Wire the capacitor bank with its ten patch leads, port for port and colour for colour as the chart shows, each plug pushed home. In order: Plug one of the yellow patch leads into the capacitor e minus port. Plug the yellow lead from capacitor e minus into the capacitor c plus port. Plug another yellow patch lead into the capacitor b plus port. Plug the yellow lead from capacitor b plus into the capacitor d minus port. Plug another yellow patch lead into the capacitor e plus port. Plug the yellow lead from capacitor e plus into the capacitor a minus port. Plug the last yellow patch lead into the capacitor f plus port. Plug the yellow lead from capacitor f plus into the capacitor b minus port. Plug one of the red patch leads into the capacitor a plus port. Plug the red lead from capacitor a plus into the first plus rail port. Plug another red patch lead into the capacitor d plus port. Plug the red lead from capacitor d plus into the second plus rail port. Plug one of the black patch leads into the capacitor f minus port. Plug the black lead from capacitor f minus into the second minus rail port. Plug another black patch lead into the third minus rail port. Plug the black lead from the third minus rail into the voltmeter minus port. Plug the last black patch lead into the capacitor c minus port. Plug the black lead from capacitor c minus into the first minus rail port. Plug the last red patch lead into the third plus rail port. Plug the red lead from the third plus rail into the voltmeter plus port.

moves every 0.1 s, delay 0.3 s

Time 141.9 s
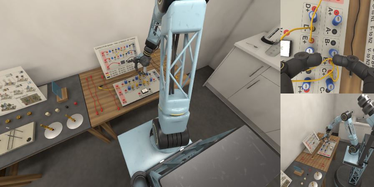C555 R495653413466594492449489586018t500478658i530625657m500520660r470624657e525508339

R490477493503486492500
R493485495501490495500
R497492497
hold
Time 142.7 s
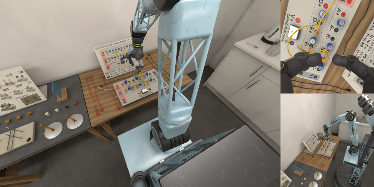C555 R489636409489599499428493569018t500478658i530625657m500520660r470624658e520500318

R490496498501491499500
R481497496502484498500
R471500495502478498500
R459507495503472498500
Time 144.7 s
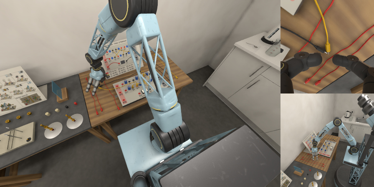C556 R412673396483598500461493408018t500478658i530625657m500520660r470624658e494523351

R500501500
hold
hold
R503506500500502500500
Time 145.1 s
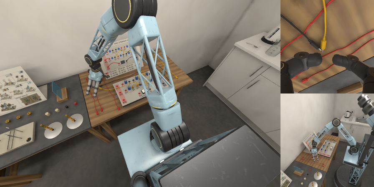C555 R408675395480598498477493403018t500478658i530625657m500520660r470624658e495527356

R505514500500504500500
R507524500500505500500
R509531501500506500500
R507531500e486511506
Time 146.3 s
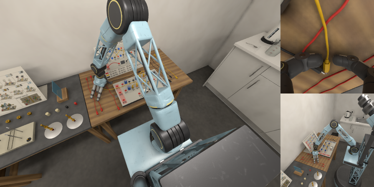C555 R412692396480598501468494405017t500480656i530625657m500520659r470624658e488533360

Rt500509497i500493506m500484492r500493506
Rt500513495i500493506m500480489r500492507
Rt500513495m500484491r500492506
Rt500513495i500493506m500486493r500493505
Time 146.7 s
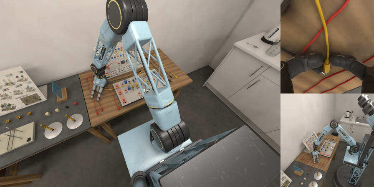C555 R412692396480598501468494405005t500482654i530624657m500510655r470619662e488533360

Rm500485493r500493505
R500504499t500513495i500493506m500484492r500493505
R500499499t500513494i500492506m500483490
R500491499t500514494m500482490r500497502
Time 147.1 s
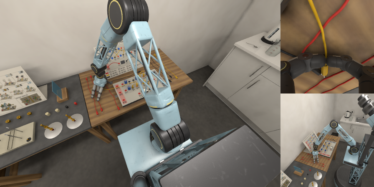C555 R412692396480598500468493405000t500486655i530623658m500507655r470611668e488533361

R502479500t500514493i500492506m500481489r500499500
R503469499i500492506m500482489
R503470499t500511494i500492505m500486492r500501499
R502477499t500507496i500492505m500490495r500502499
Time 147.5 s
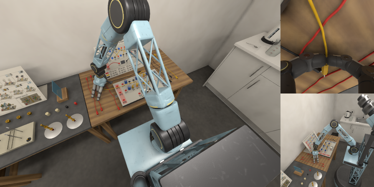C556 R412688395480598500468493405000t500487657i530616664m500508658r470606672e491531359

R501488500t500509496i500492505m500488494r500504497
Rt500507496i500492505m500490495r500505497
Ri500492505
Rt500508495i500492504r500505497
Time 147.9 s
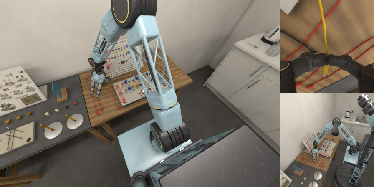C555 R413678395480598500468494405000t500488658i530607670m500508659r470603673e495525355

hold
hold
Ri500497501
Ri500513493r500506496
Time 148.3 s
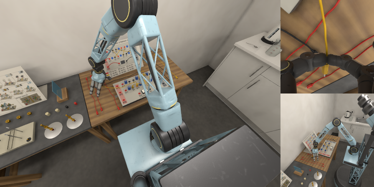C555 R413678395480598500468494405000t500488658i530596676m500508659r470607671e495525355

Ri500515492
Ri500515491
Ri500514490r500505496
Ri500514490r500505496
Ri500512491r500505496
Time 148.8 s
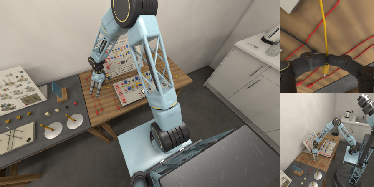C555 R413678395480598500468494405000t500488658i530609669m500508659r470612668e495525355

Ri500508493r500506496
Ri500504496
hold
hold
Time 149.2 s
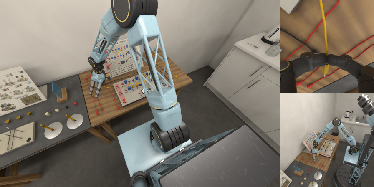C555 R413678395480598500468494405000t500488658i530624658m500508659r470614666e495525355

R507497499499499497500i500505495r500509492
R515494498498498493500
R525488498496497488500
R534482497495496483500i500505495
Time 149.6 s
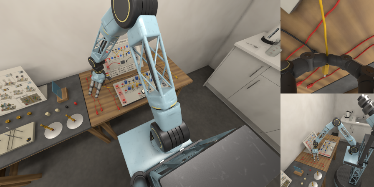C555 R414678395482598499469493405000t500488658i530623659m500508659r470619661e495525354

R544473498494495477500
R550467499493494473500
R552461501492494471500
R553458503493494471500
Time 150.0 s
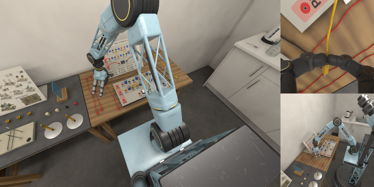C555 R428670393504600492473494404000t500488658i530624657m500508659r470626656e495522351

R553456505494494470500
R552456506494494470500
R551459509494494469500
R551463510495494468500
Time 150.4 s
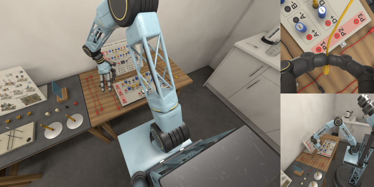C555 R448656394537592486479493403000t500488658i530625657m500508659r470626656e494520348

R545476511497494470500
R538491511498494473500
R529510510498494477500
R522527508499495481500
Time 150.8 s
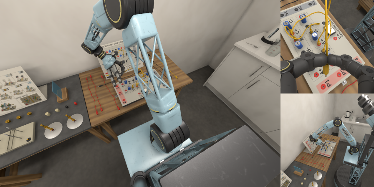C555 R470639397572568484485493401000t500489658i530625657m500508659r470626655e491521347

R514544506500496485500
R509553504500497488500
R504553502500497492500
R501546501500497495500
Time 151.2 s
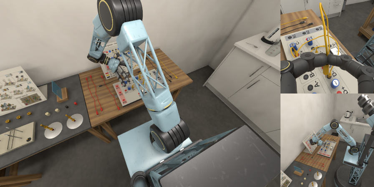C555 R482644401589544489490495401000t500489658i530625657m500508659r470626655e483530353

R501533499
R501521500501499499500
R500510500
hold
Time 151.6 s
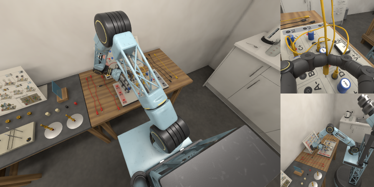C555 R484666402594534492493495400000t500489658i530625657m500508659r470626655e471548364

R500500500
hold
hold
hold
